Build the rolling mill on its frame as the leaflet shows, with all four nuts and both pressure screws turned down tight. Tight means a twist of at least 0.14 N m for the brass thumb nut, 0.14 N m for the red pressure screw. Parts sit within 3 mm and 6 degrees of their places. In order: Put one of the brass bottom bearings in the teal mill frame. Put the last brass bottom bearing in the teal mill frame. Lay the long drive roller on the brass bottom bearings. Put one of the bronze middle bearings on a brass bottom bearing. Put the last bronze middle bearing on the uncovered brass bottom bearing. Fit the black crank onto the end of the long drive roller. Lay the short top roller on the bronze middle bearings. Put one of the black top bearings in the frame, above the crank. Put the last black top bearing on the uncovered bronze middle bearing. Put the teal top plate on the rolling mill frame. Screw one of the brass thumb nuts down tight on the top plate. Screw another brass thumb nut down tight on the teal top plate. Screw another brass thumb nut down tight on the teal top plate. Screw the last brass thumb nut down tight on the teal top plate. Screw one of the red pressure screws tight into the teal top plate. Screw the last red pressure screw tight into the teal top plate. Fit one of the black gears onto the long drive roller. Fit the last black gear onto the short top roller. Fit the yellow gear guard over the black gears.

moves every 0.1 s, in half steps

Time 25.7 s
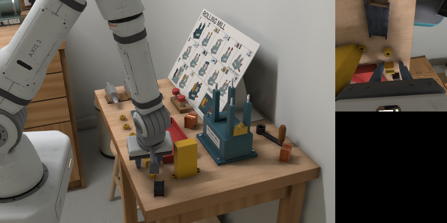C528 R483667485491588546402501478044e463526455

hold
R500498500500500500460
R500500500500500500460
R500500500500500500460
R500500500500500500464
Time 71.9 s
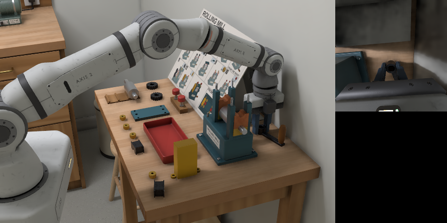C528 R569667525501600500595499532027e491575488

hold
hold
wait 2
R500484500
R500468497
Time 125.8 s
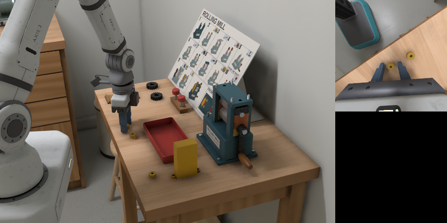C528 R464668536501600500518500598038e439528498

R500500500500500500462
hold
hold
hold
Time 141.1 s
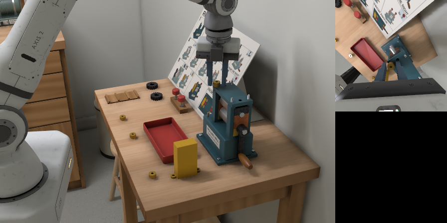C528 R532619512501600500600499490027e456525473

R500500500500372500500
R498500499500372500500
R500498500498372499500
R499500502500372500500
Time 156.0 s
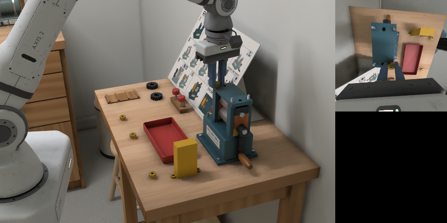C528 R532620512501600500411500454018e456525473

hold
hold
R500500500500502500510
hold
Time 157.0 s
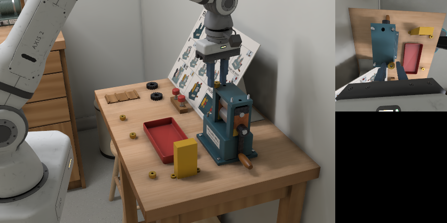C528 R532618512501600500410500456028e456525473

R487464507500496500500
R472474516500490500503
R451500528500474500500
R432526536500454500505
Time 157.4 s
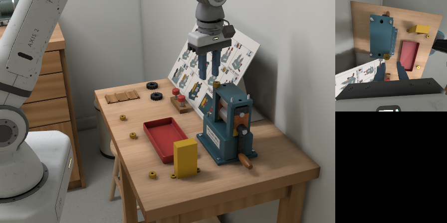C528 R526615515501600500414501449031e451522473

R415548538500428500500
R409558536502410501500
R405564530502400501500
R403566524500398500504
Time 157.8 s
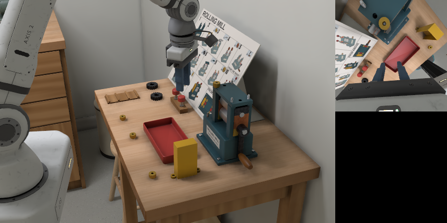C528 R506628522501600500465501406037e444520475

R402566518500398500500
R402564512500398500500
R401566507500398500500
R403568501500398500500
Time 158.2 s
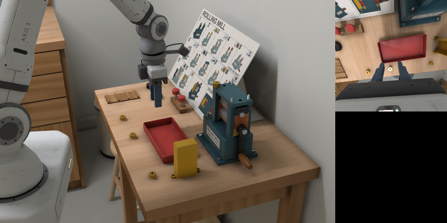C528 R486642525501600500535500406038e439518478

R408570495502408501500
R418572492500422503500
R439570491499448502500
R461564492500472500500
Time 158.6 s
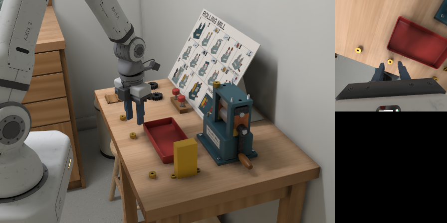C528 R472656523501600500575500433038e437520483

R481548495
R492534497500496500500
R499516502
R502506501500500500500
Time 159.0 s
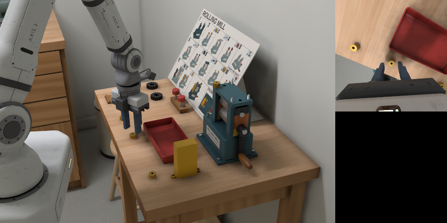C528 R470662523501600501577500436038e440523488

hold
hold
hold
R498512499
R497524498
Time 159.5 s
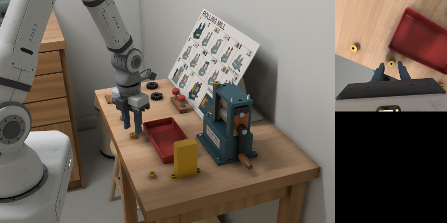C528 R470663523501600501576500435038e441523488

R497530498
R500524500
R501514498
hold
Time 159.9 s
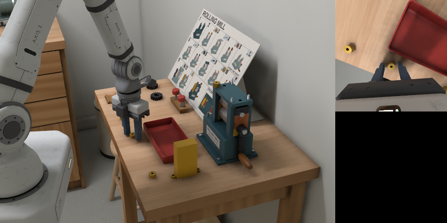C528 R470668523501600501576500435038e443526491

hold
R498498499500500500463
hold
hold
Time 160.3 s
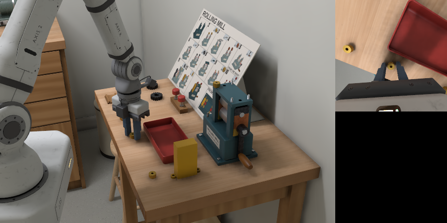C528 R470668522501600501576500435025e443526491

hold
hold
hold
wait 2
R500486500
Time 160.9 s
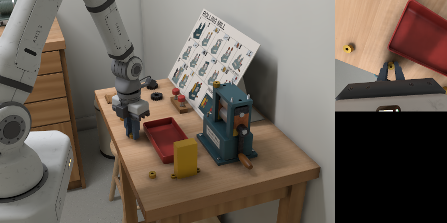C528 R470668522501600501576500435018e443526491

R500468503500498500500
R507444511500494500500
R518430519500486500500
R537420531500466500500
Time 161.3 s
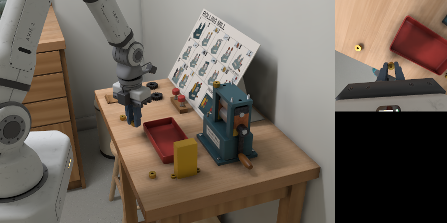C528 R472658524501600501579500439018e439522486

R555418537499446502500
R569418536499426502500
R578424530500416500500
R584426519500410500500
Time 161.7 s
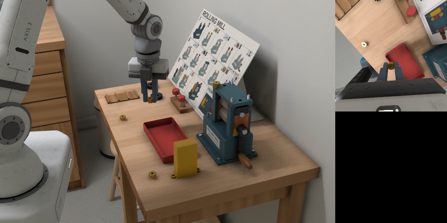C528 R484641531500600501598500482018e438520482

R587430509500408500500
R590434499500408500500
R593436491500408500500
R595438482501408498500
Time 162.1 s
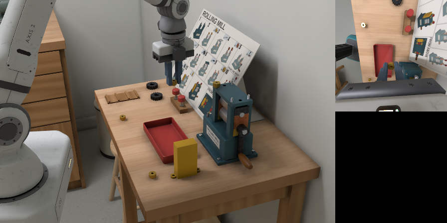C528 R502627532500600500590500544018e443521480

R594442477501408498500
R595444470501408498500
R594448467500408500500
R595454462500414500500
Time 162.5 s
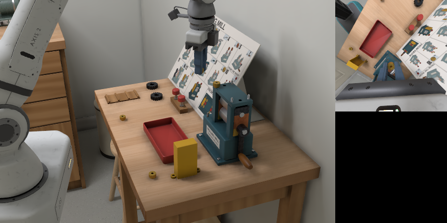C528 R521616526500600500545500589018e450523477

R592460460501422498500
R583472458501440498500
R571484461498460499500
R552506472498480499500
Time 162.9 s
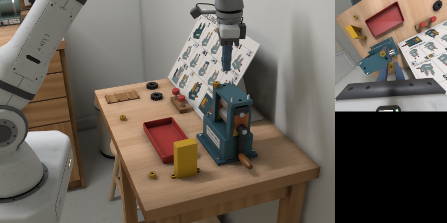C528 R538610518500600500503500600018e459528476

R533522483500492500500
R515530491
R505524496
R498516499
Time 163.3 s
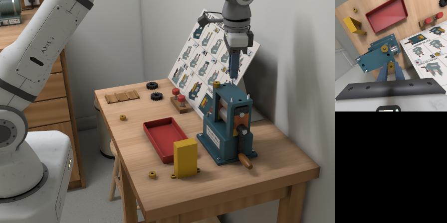C528 R543614515500600500500500600018e463531476

hold
hold
hold
R499500502501498498500
R499504502500498497500
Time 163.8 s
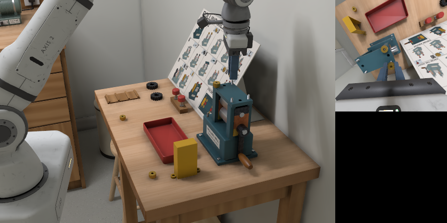C528 R543615515500600501499499600018e463531476

R500508500500498497500
R502510501
R500510500
R500508500
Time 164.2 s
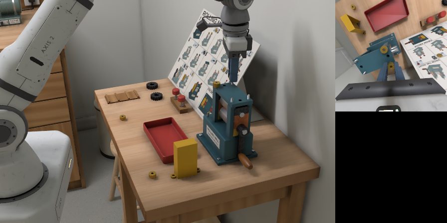C528 R543618516501600500498500600018e463531476

R500508500
R500510500
R500508500500502500500
hold
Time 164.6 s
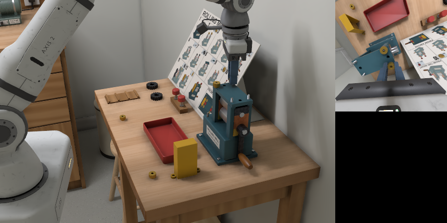C528 R543619515501600500499500600018e464532476

R500500500500500500500
hold
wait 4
R499500502500548500500
R499500502500596500500
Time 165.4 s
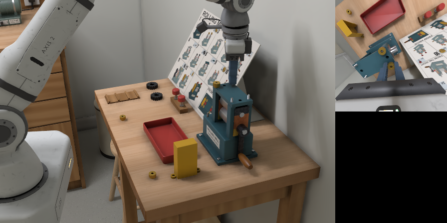C528 R543619515501600500520500598018e464532476

R499500502500620500500
R499500502500622500500
R499500502502624501500
R499500502502624501500
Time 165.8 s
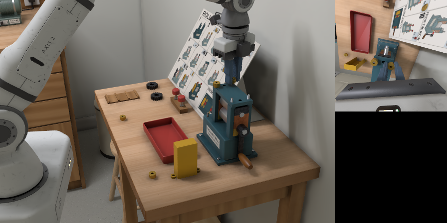C528 R543619515501600500581499558018e464532476

R499500502500622500500
R499500502500622500500
R500500500500622500500
R500500500501624498500
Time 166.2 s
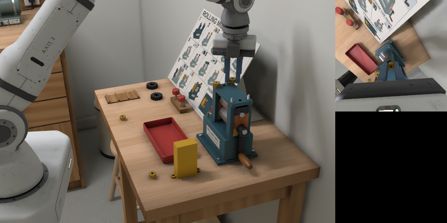C528 R543619515501600500594499467018e464532476

R500500500501624498500
R500500500501624498500
R500500500500622500500
R500500500500622500500
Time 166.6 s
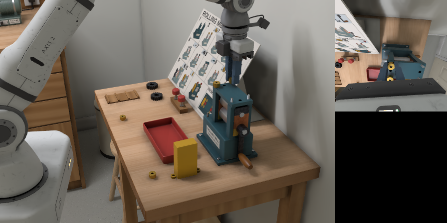C528 R543619515501600500536500407018e464532476

R500500500500622500500
R500500500501622498500
R500500500501622498500
R500500500500624500500
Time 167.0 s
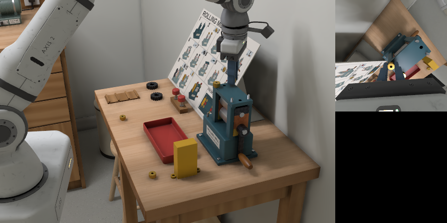C528 R543619515501600500463500407018e464532476

R500500500502624501500
R500500500503622500500
R500500500501622498500
R500500500500624500500
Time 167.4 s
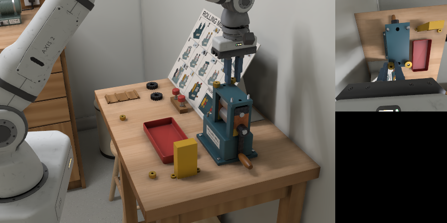C528 R543619515501600500402501478018e464532476

R500500500500624500500
R500500500500622500500
R500500500500622500500
R499500502500608500510
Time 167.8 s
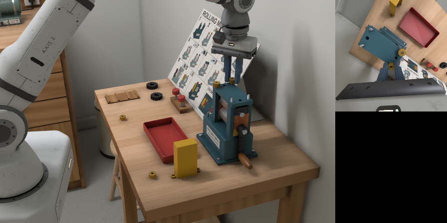C528 R543619515501600500414500550018e464532476

R500500500500526500509
R500500500500436500500
R500500500500384500500
R500498500500374500500
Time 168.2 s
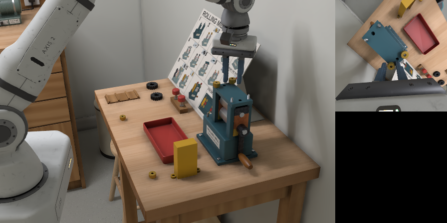C528 R543619516501600500402501521027e464532476

R500498500500372500500
R500500500500372500500
R498500499500372500500
R500500500500372500500
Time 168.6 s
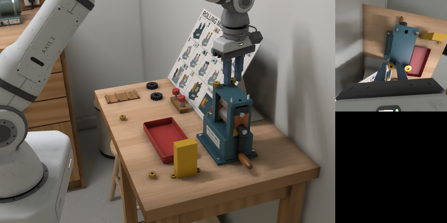C528 R543619515501600500422501437027e464532476

R500498500500372500500
R500500500500372500500
R500500500500372500500
R500500500500372500500
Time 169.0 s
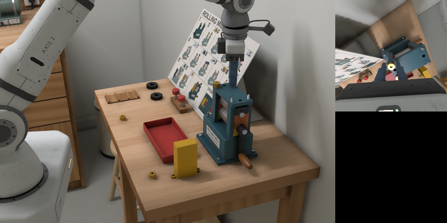C528 R543619516501600501501501400027e464532476

R500500500500372500500
R500500500500372500500
R498500499498372499500
R497498500498372499500
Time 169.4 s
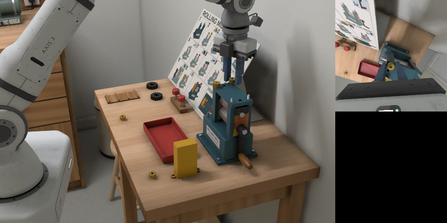C528 R543619515501600500579499438027e464532476

R499498502500372500500
R500500500500374500500
R501502498500374500500
R500500500500372500500
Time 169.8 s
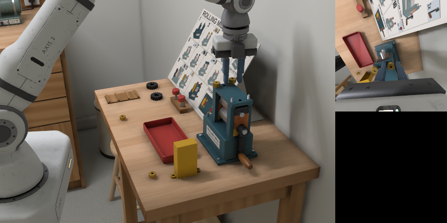C528 R543619516501600501598499522027e464532476

R499498502500372500500
R500498500498372499500
R500498500498372499500
R498500499500372500473
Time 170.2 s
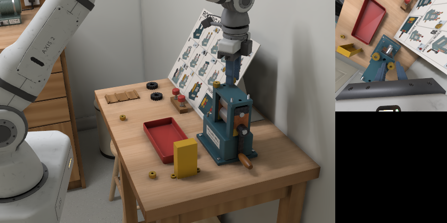C528 R543619516501600500544500590027e464532476

R500500500500372500500
R500500500500388500500
R499498502500472500500
R499498502500564500500
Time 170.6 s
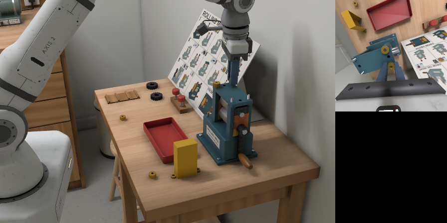C528 R543619515501600500499500600019e464532476

R499498502501618498500
R499498502501628498500
R499498502502630501500
R499498502502628501500
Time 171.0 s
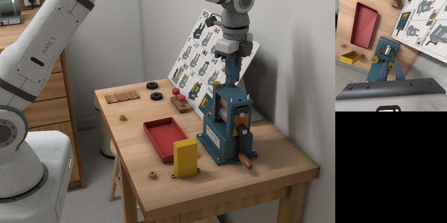C528 R543619515501600500569499573019e464532476

R499498502500628500500
R499498502500628500500
R499498502500628500500
R499498502500628500500
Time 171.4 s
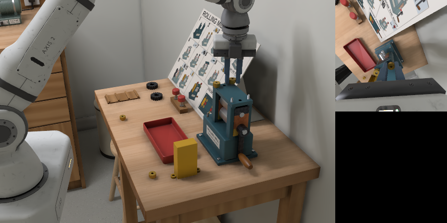C528 R543619515501600500598499481019e464532476

R500498500501628498500
R500498500501628498500
R500498500500628500500
R500498500500628500500
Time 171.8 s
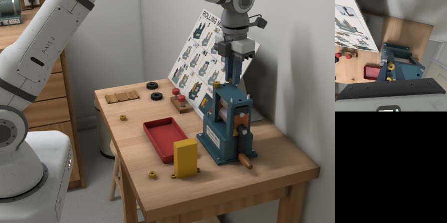C528 R543619515501600500546500411019e464532476

R500498500500628500500
R500498500500628500500
R500498500501628498500
R500498500501628498500
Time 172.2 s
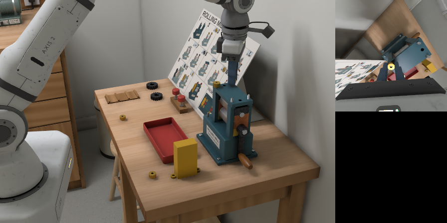C528 R543619515501600500460500408019e464532476

R500498500500628500500
R500498500500628500500
R500498500500628500500
R500498500500628500500
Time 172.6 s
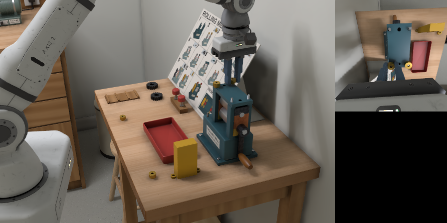C528 R543619515500600500403500474019e464532476

R500498500501628498500
R500498500501628498500
R500498500500628500500
R500498500500620500500
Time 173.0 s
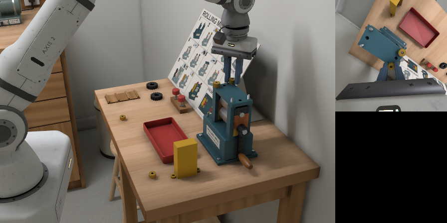C528 R543620515500600500419500559019e464532476

R500498500500578500500
R499498502500532500500
hold
hold
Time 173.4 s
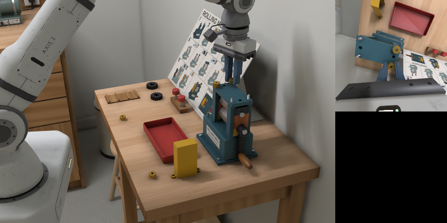C528 R543620515500600500436500577019e464532476

R500498500500450500510
R500498500500400500508
R500498500500374500500
R500500500500372500500
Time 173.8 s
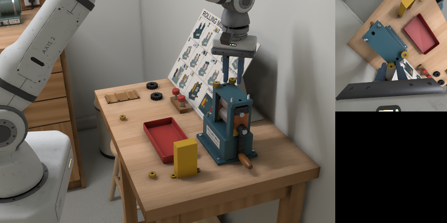C528 R543619516501600500402501521027e464532476

R500500500500372500500
R498500499500372500500
R498500499500372500500
R500500500500372500500
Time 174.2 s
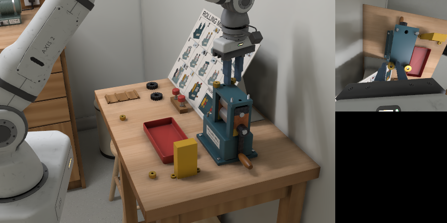C528 R543619515501600500423501437027e464532476

R500500500500372500500
R500500500500372500500
R498500499500372500500
R500500500500372500500
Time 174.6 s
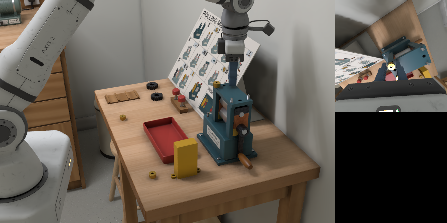C528 R543619515501600501490501401027e464532476

R500500500500374500500
R500498500498374499500
R499498502498372499500
R499498502500372500500
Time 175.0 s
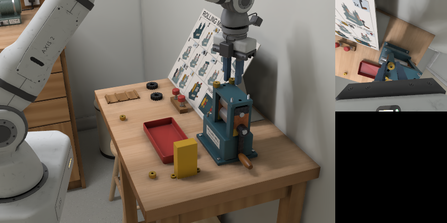C528 R543619516501600501578499438027e464532476

R500500500499372502500
R501500498500372500500
R500500500498372499500
R497500500500372500500
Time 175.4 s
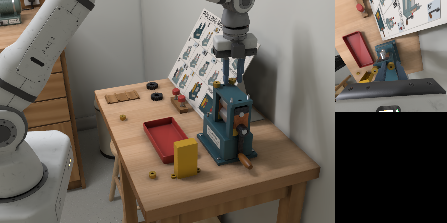C528 R543619516501600500597499522027e464532476

R497500500500372500500
R500500500500372500500
R500498500501372498500
R500498500500372500474
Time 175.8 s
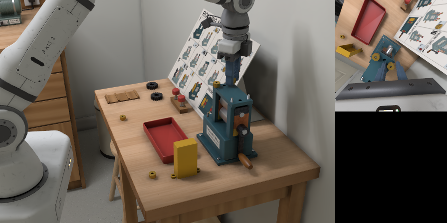C528 R543619516501600501543499590027e464532476

R500498500500372500500
R500500500500390500500
R500500500501472498500
R499500502501564498500
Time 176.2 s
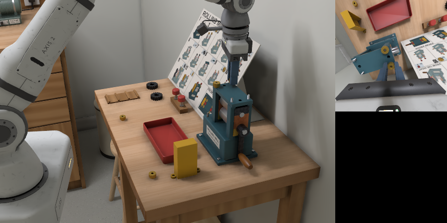C528 R543619515501600500499500600019e464532476

R499500502500616500500
R499500502500628500500
R499500502500628500500
R500500500502628501500
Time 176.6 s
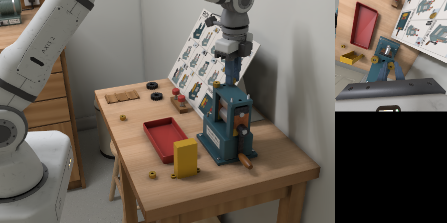C528 R543619515501600500577499564018e464532476

R500500500502628501500
R500500500500628500500
R500500500500628500500
R500500500500628500500
